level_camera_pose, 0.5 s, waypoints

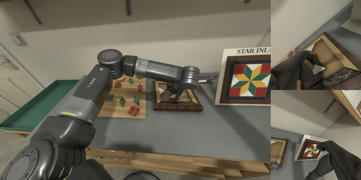R 407 62 278, 0 100 0, 58 0 81, 96, tips 15 -12 123, 21 106 124, 4 106 125, -13 107 122, -28 104 102. L 205 407 384, 0 100 -2, -8 -2 -100, 29, tips 15 -25 124, 24 -69 125, 7 -70 125, -10 -43 56, -22 -42 51. Base. Head 36 35. Camera 1290, -6 66 75, 100 8 0
R602515320500600500558500581096t500500500i500500500m500500500r500500500l500500500 L551602346500600498492498400029t500500500i500500500m500500500r500500500l500500500 B500500500 E500500

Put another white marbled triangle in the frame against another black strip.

R602515319500600500558500581096 L551600347497597477491477403030m500501500r500502508l501502506 E499500
